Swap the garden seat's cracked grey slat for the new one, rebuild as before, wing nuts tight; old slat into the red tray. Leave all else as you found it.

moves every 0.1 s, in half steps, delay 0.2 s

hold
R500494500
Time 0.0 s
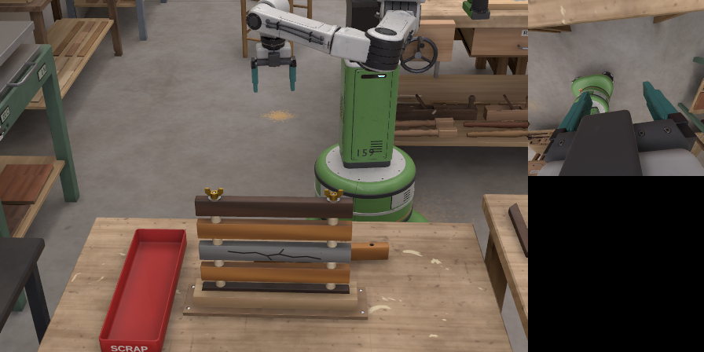C533 R502729716500600500400500495094e570681670

R500484500e500484500
R500474500e500474500
R500476500e500476500
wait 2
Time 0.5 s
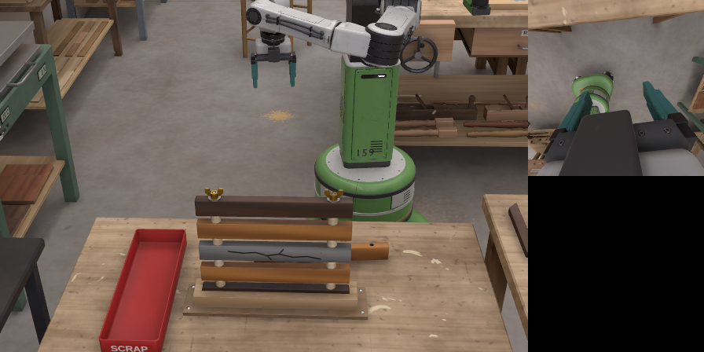C533 R502724716500600500400500495094e570677670

hold
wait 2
R499498502
R496498502501504503500
R493498501501506505500e505516496
R489498499501510510500e505528496
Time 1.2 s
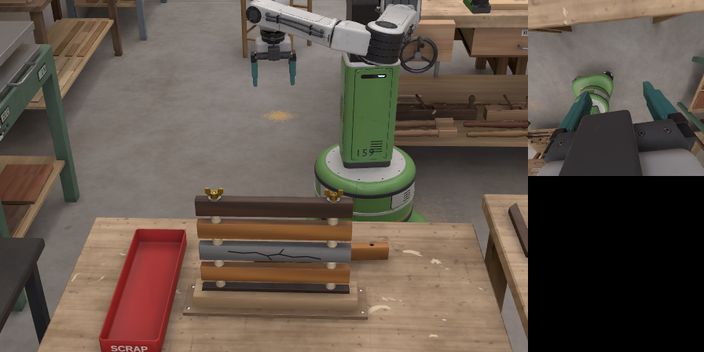C533 R502724716500600500400500495094e570677670

R483498497502512513500e505536496
R479496497503514515500e507540495
R475492495503516518500
R474490492503516523500
R472488489502518524500e506570501
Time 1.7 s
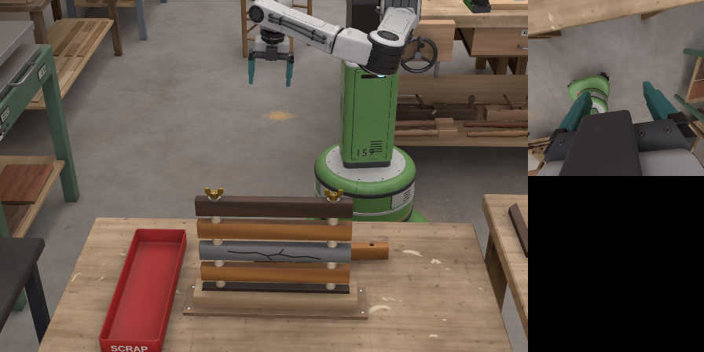C533 R497723715487599504401487508094e571685669

R470486483500518528500e504590505
R470486476499516530500e509584508
R475482467497512530500e516578509
R475482458496510532500e517582514
R480484447493508533500e519584520
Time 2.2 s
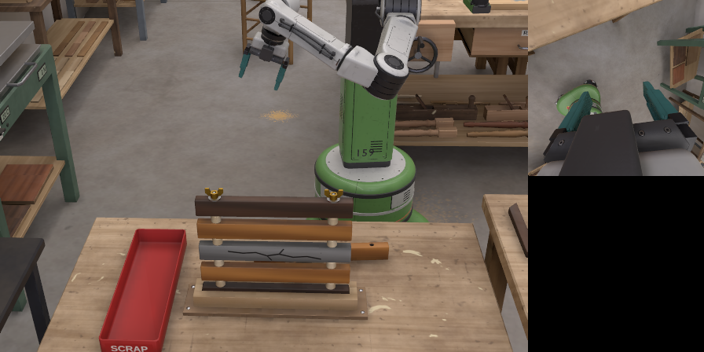C533 R490720710465594507409465521094e574705670

R487486438491504532500e520586525
R495490428490498529500e523588529
R504496420489494528500e523588536
R515504409488490525500e524588543
R528514403486486520500e523586548
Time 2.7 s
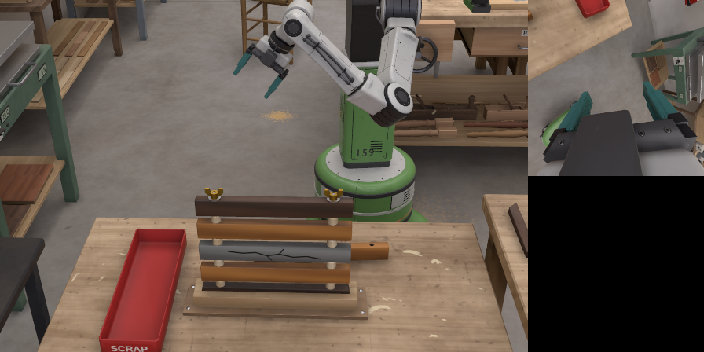C533 R487716694440580503423442528094e580729677

R540524401487484515500e523582552
R552536401487482511500e522580559
R565550401488478505500e522576563
R576562407490476501500e522570566
R586570418493476496500e521564567
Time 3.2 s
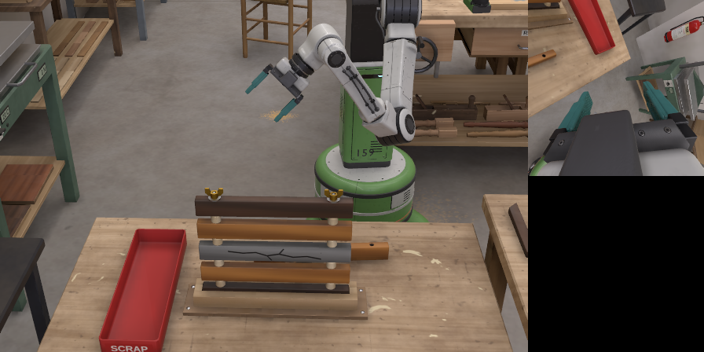C533 R499725665430569482429434524094e586751692

R593578429493476492500e519558568
R598584441495478488500e518552570
R601588452499480486500e516544569
R599588464500480484500e513538565
R596586477503482483500e511534562
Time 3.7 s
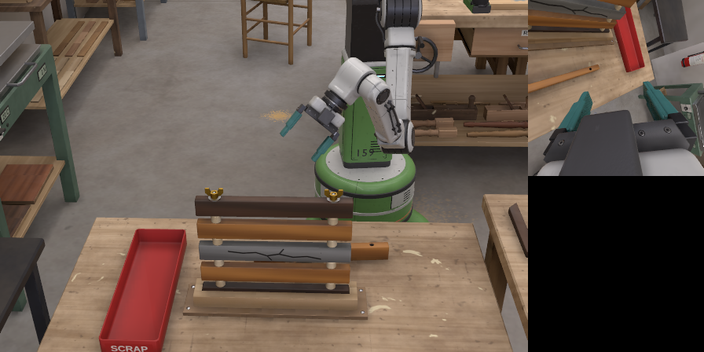C533 R525747646441573466420441512094e592766711

R593580486504484484500e511528557
R585572496504488484500e510522552
R575564501504490484500e508520546
R564554504505492487500e506516538
R553544507504492489500
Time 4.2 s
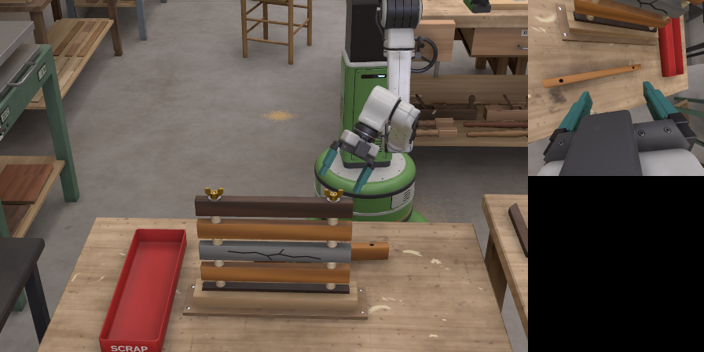C533 R549768643457582462412453499094e594774726

R539534508502494492500
R525522505503496495500
R512508502
hold
hold
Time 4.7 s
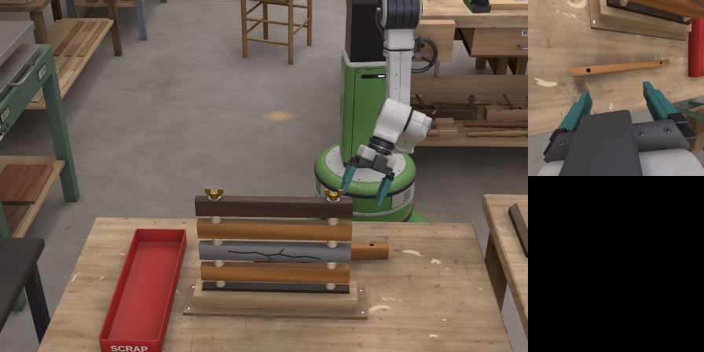C533 R559776645464585462409458494094e595776732

R500500500
hold
R501498498
R507496495498500496500
R520492489494498494500
R535484479492496491500
R552476470488494484500e497496485
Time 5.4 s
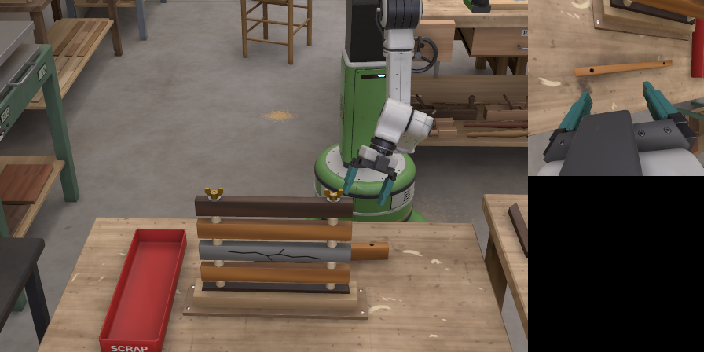C533 R561775643466585461408460494094e596776732

R568468465484492479500e497494482
R584460462483488477500e500492479
R603452460482486471500e503490474
R620444463482484467500e502488471
R637434470484478463500e503486467
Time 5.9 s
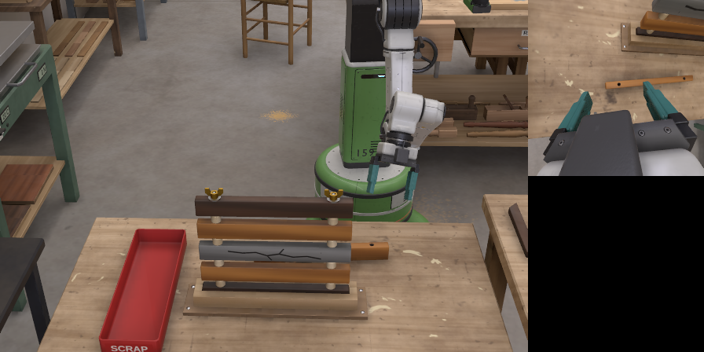C533 R581766634487584447403478490094e596774726

R649424481487474463500e503484463
R661414495488472461500e502482460
R670402509491468460500e500476452
R666390519493466464500e494466437
R649384525494468471500e490456425
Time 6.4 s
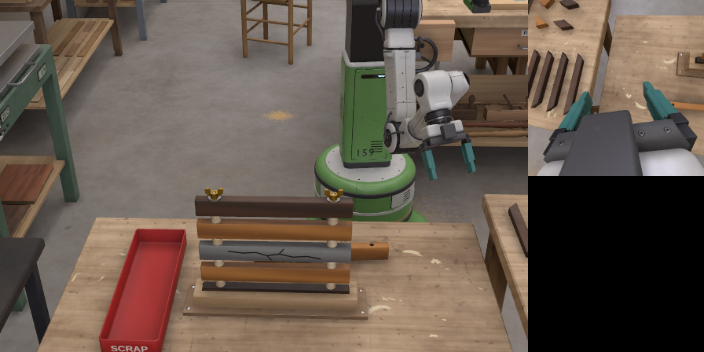C533 R622744631528574439406510468094e597769716

R622388528494472478500e485448422
R599398529497476485500e480440422
R583410531499480490500e475434426
R569422532499484495500e472430429
R556434532500488500500e467426433
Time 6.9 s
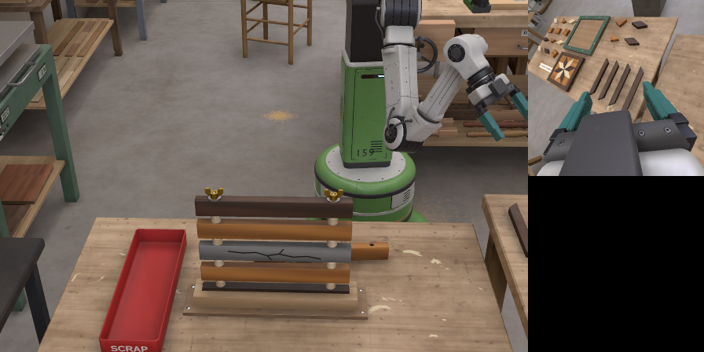C533 R656714639555564447420524445094e593754695

R547446531502490504500e467420437
R538458531503494506500e464418445
R529472530504496509500e463418451
R520484530507498511500e462416458
R514494529508502514500e463414463
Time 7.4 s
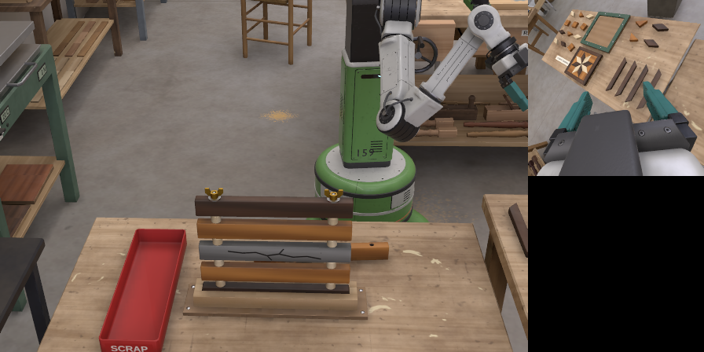C533 R666704647555568452422521441094e584733679

R506502526507504516500e464418470
R497510521509506517500e465418476
R488516516508510518500e467420481
R484520516508512518500e473424487
R479520513509512517500e470430492
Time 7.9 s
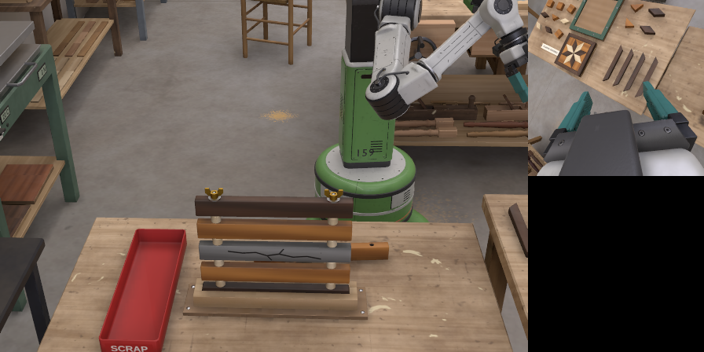C533 R667705653541579455416513447094e575710671

R476520509507512516500e475436495
R474520506507512516500e480442498
R474518506505512515500e487448499
R473516503505512512500e483456502
R477514503503512511500e490462501
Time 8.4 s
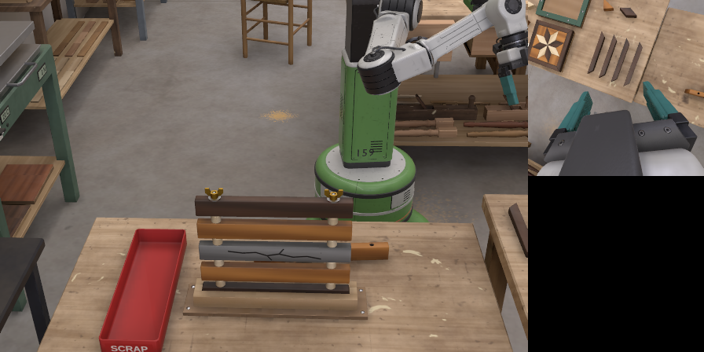C533 R661711655523587456409503458094e569693670

R480510503502510508500e493468501
R486508501501506505500e493480501
R491504500502504504500e497490501
R497500501e498492499
hold
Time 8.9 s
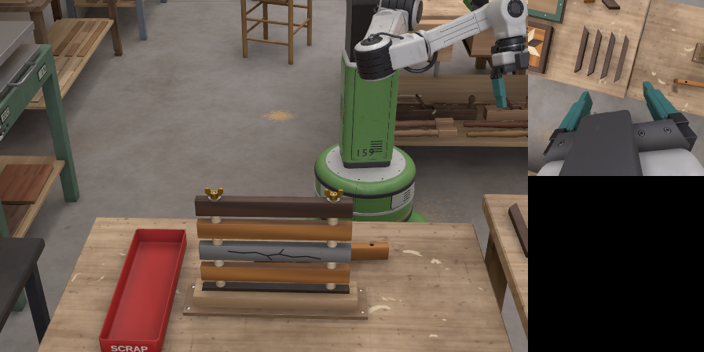C533 R656714656514589457406497465094e566686670

hold
hold
B501498500
B505491498
B510482497
B515474496
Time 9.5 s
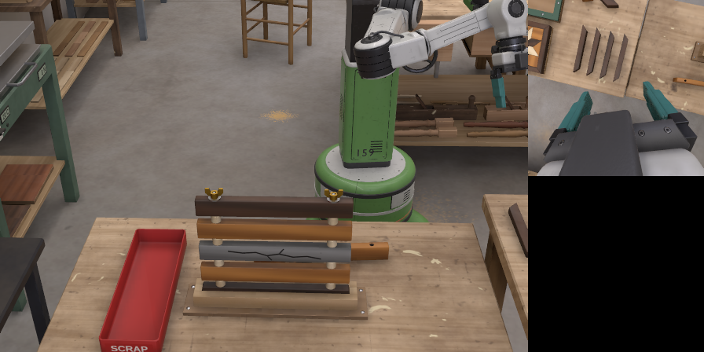C533 R655714655513589457406497465094e564686669

B519466494
B523459493
B526454493
B528449492
B530446490
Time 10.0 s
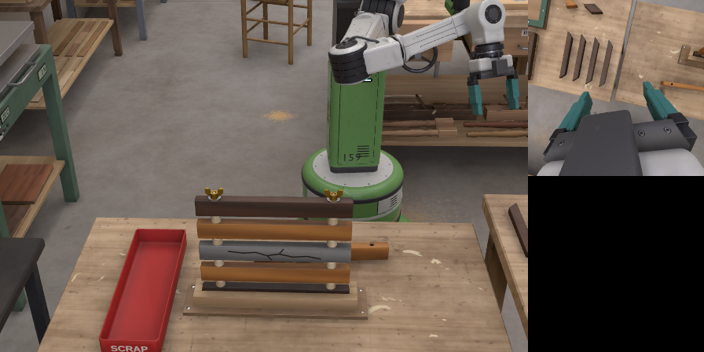C533 R630714641512589457405497468094e541686658

B531443490
B532443490
B532444491
B530446491
B528449491
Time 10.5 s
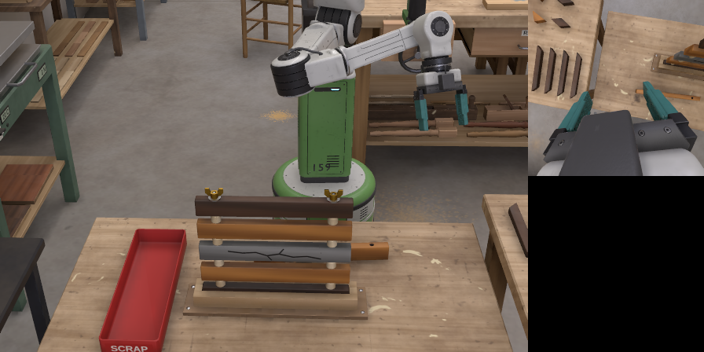C533 R595714623511589456404497471094e503686641

B526453492
B523459493
B519467494
B514475496
B509483497
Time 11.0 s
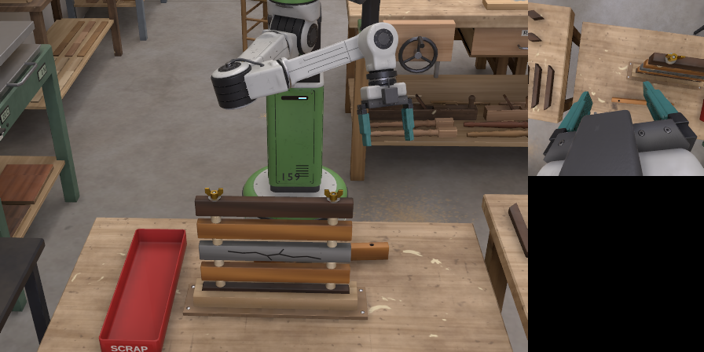C533 R563714607510589456404497474094e473686629

B505491498
hold
hold
hold
hold
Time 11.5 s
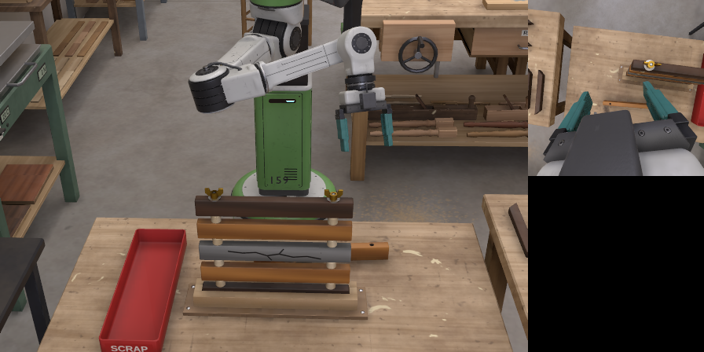C533 R555714603509589456403497474094e467686627

R494502494502488504460e484484507
R488504489508476507460e469468514
R481504485508470509460e471476515
R482504483508468509500e480494511
R484506484510468510460e482504508
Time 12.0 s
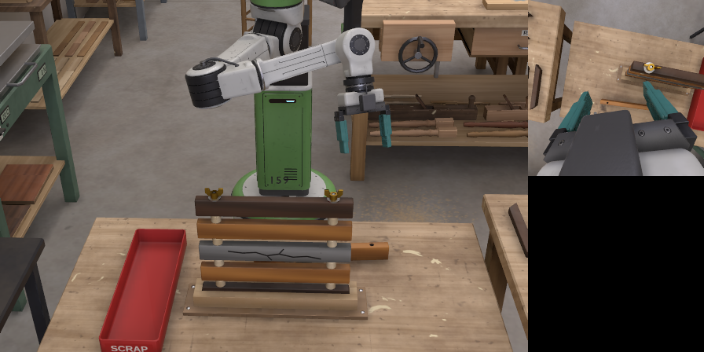C533 R553714601511591461408494460091e463682629

R481506485510468510465e484504507
R481504485508468509500e487502506
R482504483508468509500e490496506
R482506483510468510500
R481504485510468510500
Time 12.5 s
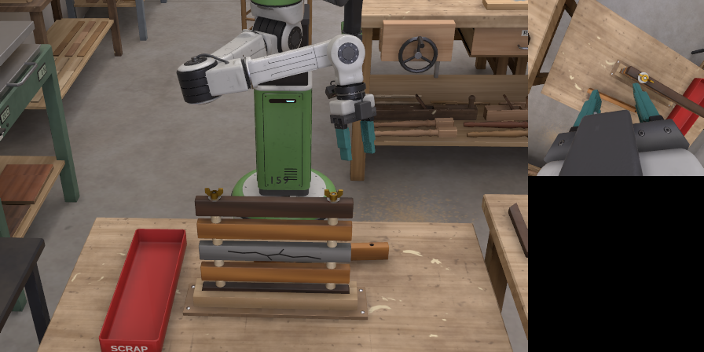C533 R548716597513595473425491434047e459682631

R481502485508468509500
R479504484508468509500
R479506484508468509500
R481506485508466509500
R481506485510466510500
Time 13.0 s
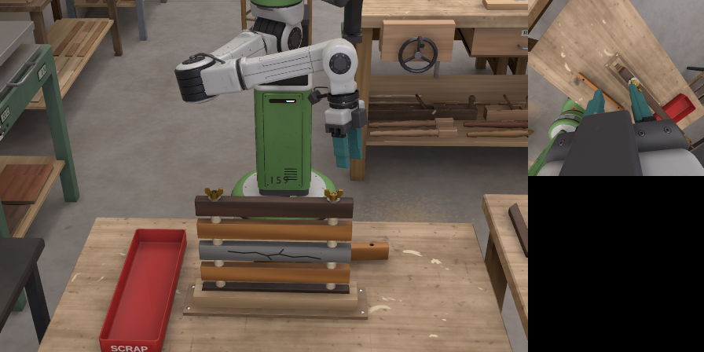C533 R543718592510598485450492414047e459682631

R479504484510468510500e509486496
R479504484508468509500e505476499
R479504484508468509500e507464499
R481502485508470509500e511472497
R485502487507474508500e512490495
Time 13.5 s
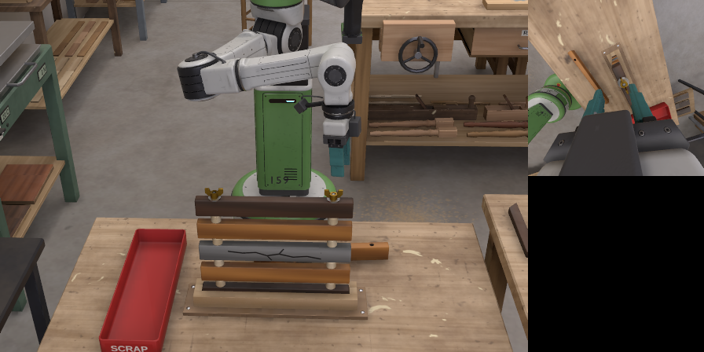C533 R538719588505600496476497403047e461677630

R491502492504486505500
hold
R499500502500500500500
R500498500
R500500500
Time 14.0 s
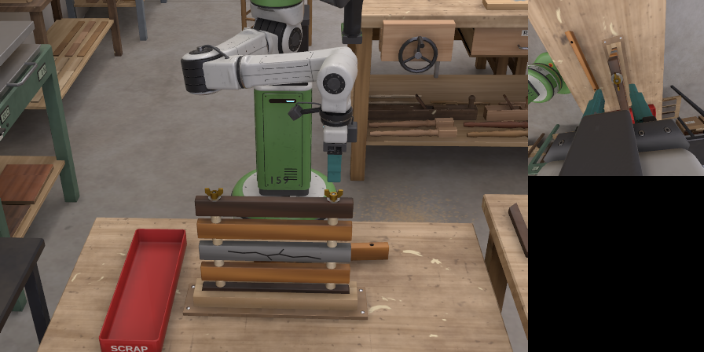C533 R535720586500600500491501400047e463676630

R500510500
R498524499
R499540497
R499550497
R500550500
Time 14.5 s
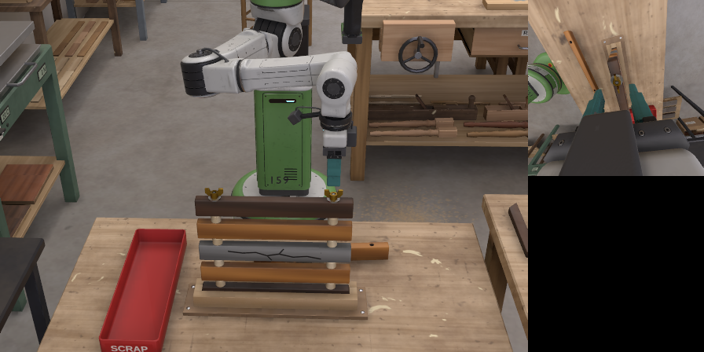C533 R535725585500600500491500400047e462679629

R500540500
R500528500e497508501
R500518500e497502498
hold
hold
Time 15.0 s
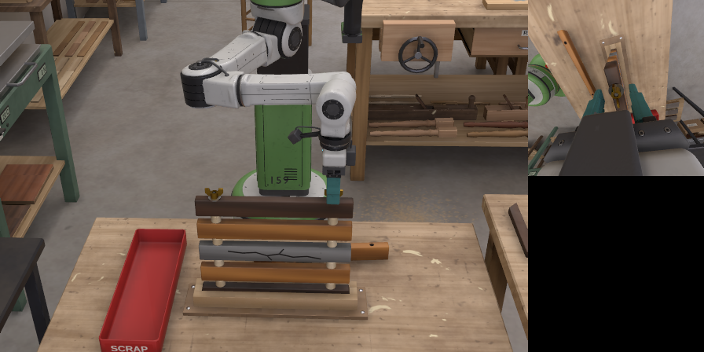C533 R535735585500600501491501400047e462684629

hold
R500500500499498502460
R500500500499498502460
R502498501500500500460
hold
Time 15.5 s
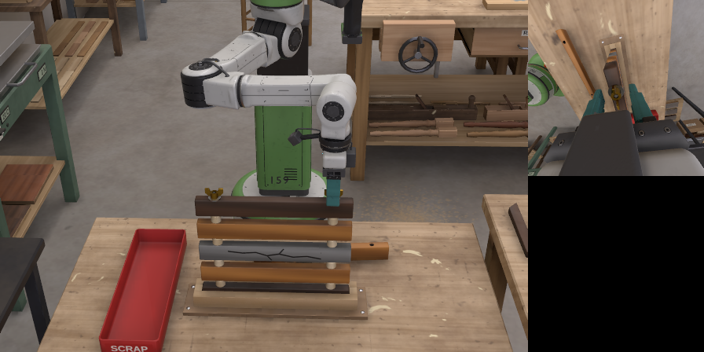C533 R535735585500600500492500400041e462684629

R500500500500500500463
hold
hold
hold
hold
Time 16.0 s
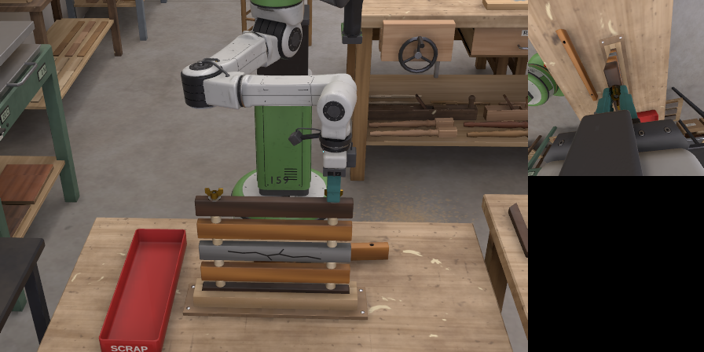C533 R535735585500600500492500400017e462684629

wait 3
R500498500500456500500
R500498500500412500500
R499498502500396500500e500502500
R499498502500394500500
R499498502500394500500e497504501
R500498500500394500500
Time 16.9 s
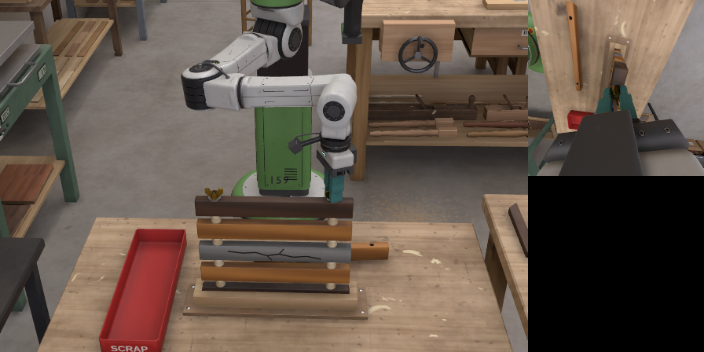C533 R535735585500600500559500419017e462686629

R500498500500394500500e498500499
R500498500500394500500
R499498502500394500500e498500499
R499498502500394500500
R499498502500394500500
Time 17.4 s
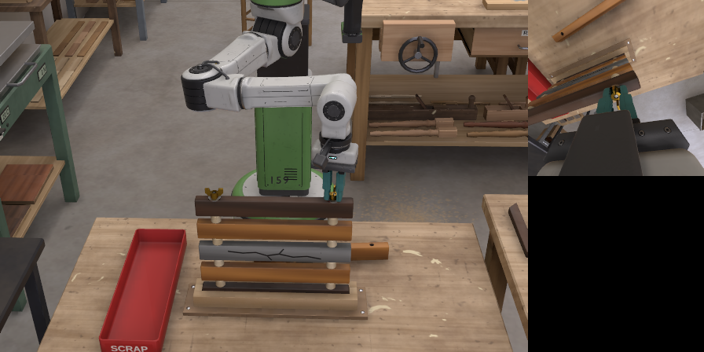C533 R535735585500600500600500505017e462686629

R500498500500394500500e500502500
R500498500502394501500
R500498500502400501530e500498500
R499498502500438500500
R499498502500478500500
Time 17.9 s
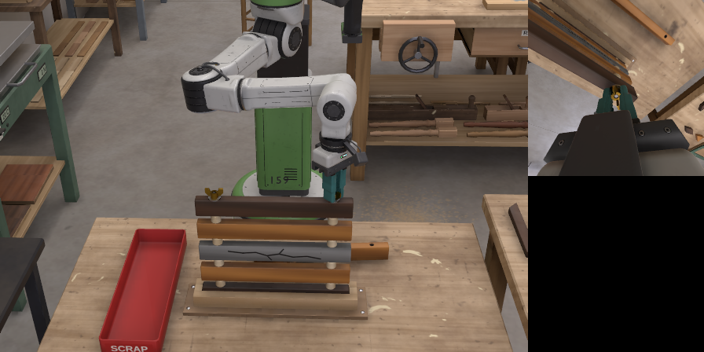C533 R535735585500600500559500581017e462687629

hold
R500500500
hold
hold
hold
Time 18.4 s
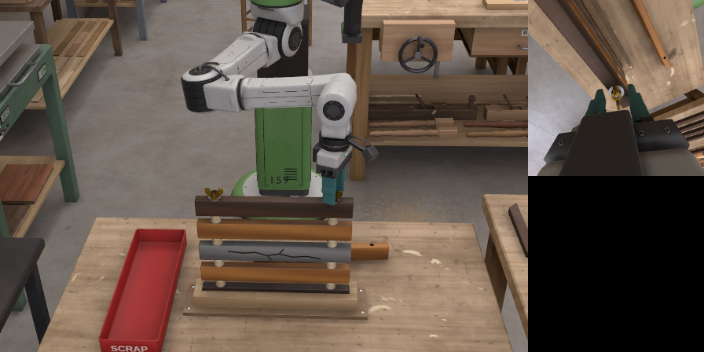C533 R535735585500600500543500590047e462687629

R500500500500506500500
R500500500500544500500
R500498500500582500500e498494499
R500498500500600500500
R500498500500604500500
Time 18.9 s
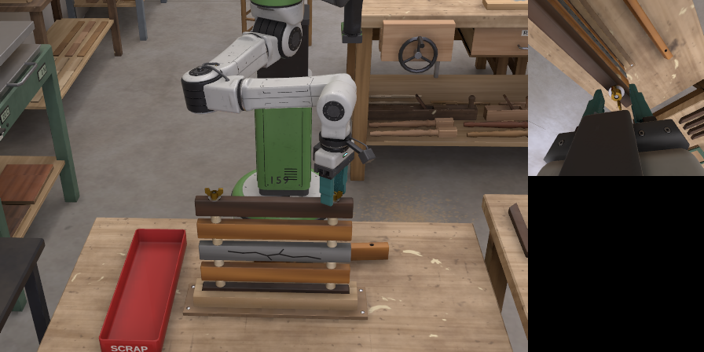C533 R535735585500600500576500565047e462687629

R502500501500606500500e497498501
R502500501500606500500
R499500502500604500500e498496499
R499500502500604500500
R500498500500606500500e500496500
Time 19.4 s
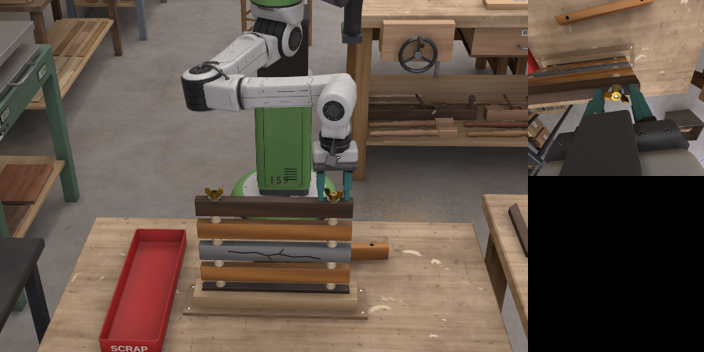C533 R535735585500600500596500473047e462686629

R500498500500606500500
R500500500500604500500
R500500500500604500500
R500498500500604500500
R500498500500606500500
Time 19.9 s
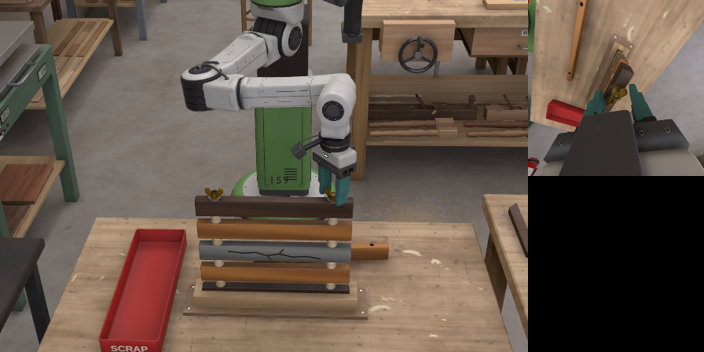C533 R535735585500600500531500405047e462687629

R500500500500606500500
R500500500500604500500
R499500502500604500500
R499500502500606500500
R500500500500606500500
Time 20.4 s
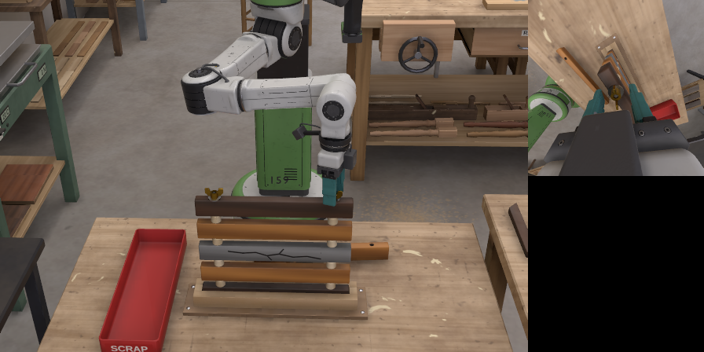C533 R535735585500600500446500416047e462689629

R502498501500604500500
R502498501500604500500
R500500500500604500500
R500500500501606498500
R500498500501606498500
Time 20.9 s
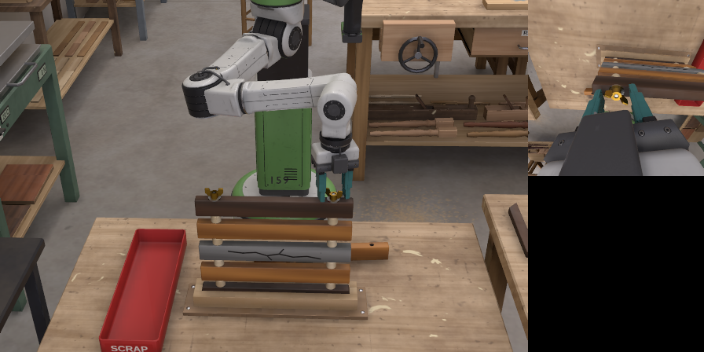C533 R535735585500600500400500508047e463691629

R497498501500604500500
R499500502500604500500
R500500500500604500500
R500500500500606500500
R500500500500606500500
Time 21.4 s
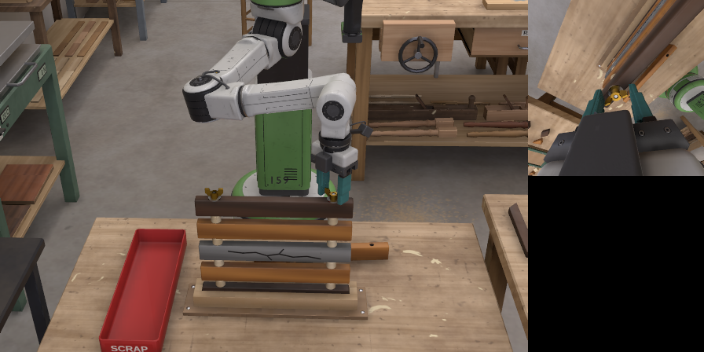C533 R535735585500600500451500587047e463694629

R502498501500598500500
R500498500500560500500
R500500500500522500500
hold
R502500501500500500460
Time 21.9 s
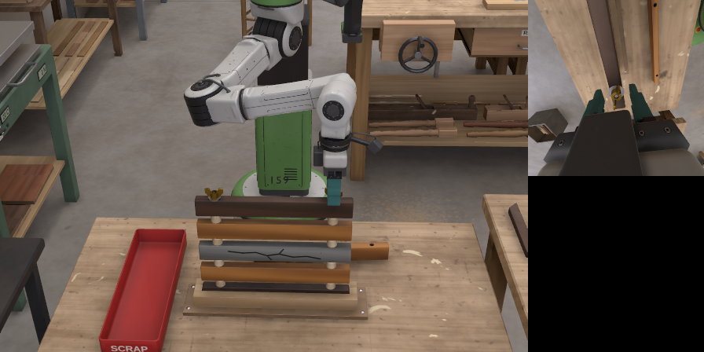C533 R535735585500600500507500600047e464696629

R499500502500498500460
R499500502500498500460e485372505
R500498500500500500460
R500498500500500500464
hold
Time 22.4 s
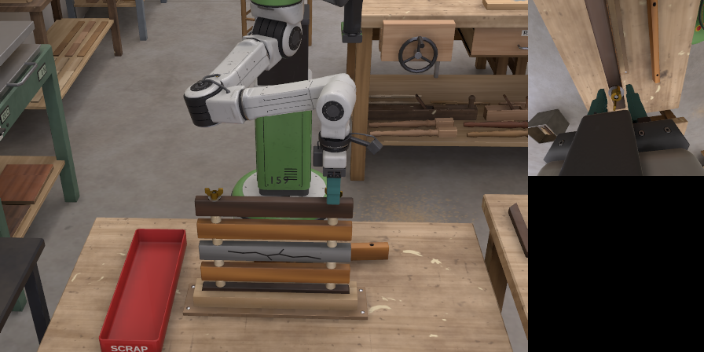C533 R535735585500600500506500600027e464696629

Re485372505
hold
hold
hold
hold
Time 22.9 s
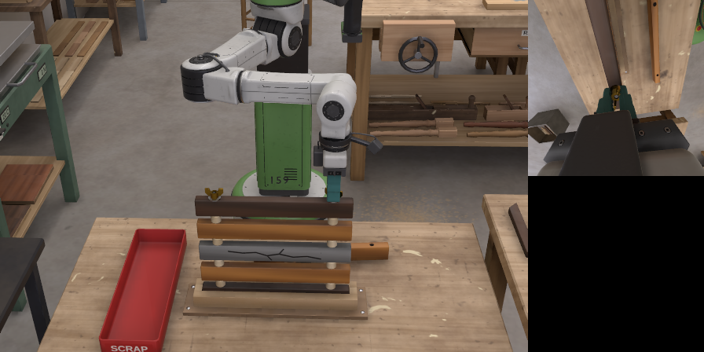C533 R535735585500600500506500600016e461680630

hold
hold
R500500500500456500500
R500500500500412500500e500504500
R500500500500398500500
R499500502500396500500
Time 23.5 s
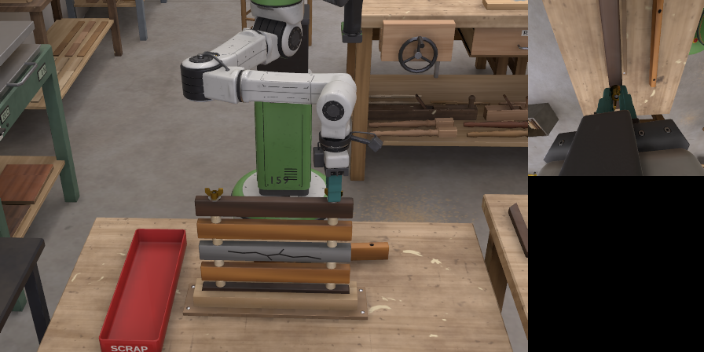C533 R535735585500600500475500597016e462680630

R499500502500394500500e500502500
R500500500500394500500
R500500500500396500500
R500500500500396500500e500504500
R499500502500394500500
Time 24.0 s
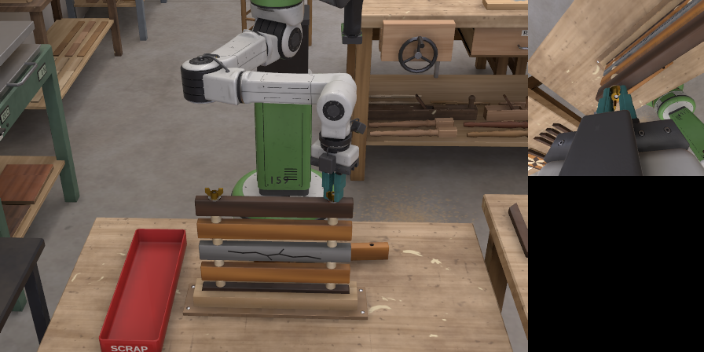C533 R535735585500600500403500524016e462682630

R499500502500394500500
R499500502500396500500e497506501
R499500502500396500500
R498500499500394500500
R498500499500394500500e500506500
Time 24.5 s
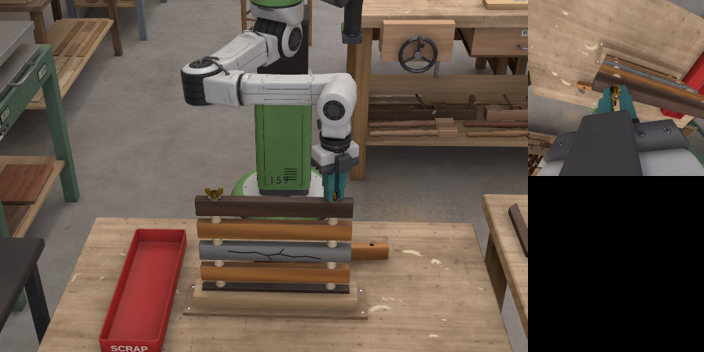C533 R535735585500600500420500440016e462684629

R497500501500396500500
R499500502500396500500e500502500
R497500501500394500500
R497500501500394500500
R497500501500396500500e496502502
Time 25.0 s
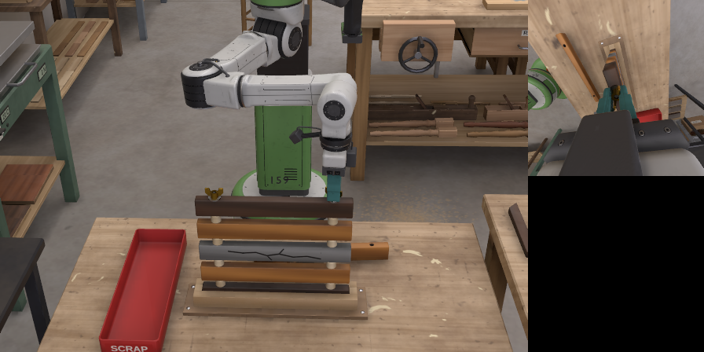C533 R535734585500600500506500400016e462685629

R497500501500396500500
R497500501500394500500
R498500499500394500500e501504498
R498500499500396500500
R497500501500396500500e497500501
